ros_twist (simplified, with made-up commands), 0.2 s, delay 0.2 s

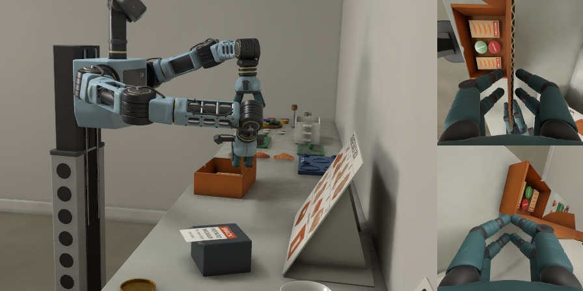R 542 -197 145, -25 65 -72, -26 67 70, 0, tips 18 -6 131, 19 7 131, -19 6 131, -19 -6 131. L 531 -28 257, 7 1 -100, 100 -1 7, 17, tips 19 16 131, 19 -17 131, -19 -18 131, -19 17 131. Base. Camera 865 -1739 502, -24 95 -19, 97 25 2

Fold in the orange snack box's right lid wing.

right_twist: {linear: {x: 0.000, y: 0.000, z: 0.000}, angular: {x: 0.00, y: 0.00, z: 0.00}}
right_gripper: {position: 0.000}
right_thumb: {thumb_x: 0.000, thumb_y: 0.000, thumb_z: 0.000}
right_index: {index_x: 0.000, index_y: 0.000, index_z: 0.000}
right_middle: {middle_x: 0.000, middle_y: 0.000, middle_z: 0.000}
right_ring: {ring_x: 0.000, ring_y: 0.000, ring_z: 0.000}
left_twist: {linear: {x: -0.001, y: -0.001, z: -0.009}, angular: {x: 0.00, y: 0.00, z: 0.00}}
left_gripper: {position: 0.001}
left_thumb: {thumb_x: 0.000, thumb_y: -0.019, thumb_z: 0.000}
left_index: {index_x: 0.000, index_y: 0.015, index_z: 0.000}
left_middle: {middle_x: 0.000, middle_y: 0.016, middle_z: 0.000}
left_ring: {ring_x: 0.000, ring_y: -0.015, ring_z: 0.000}
cmd_vel: {linear: {x: 0.000, y: 0.000}, angular: {z: 0.00}}
